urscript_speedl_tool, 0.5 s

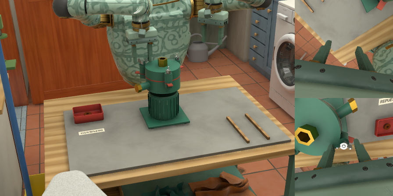R -42 578 1494, 0 100 1, -96 0 -29, 48. L 239 541 1581, 0 100 1, -81 -1 58, 60. Base. Camera 836, -2 45 89, 100 4 0

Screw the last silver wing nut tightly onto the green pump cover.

speedl(in_tool([0.001, 0.001, -0.001, -0.01, -0.01, -2.23]), a=5) # right
rq_move(144) # right
speedl(in_tool([0.000, 0.000, 0.000, 0.00, 0.00, 0.00]), a=5) # left
rq_move(116) # left
set_base([0.000, 0.000, 0.000])
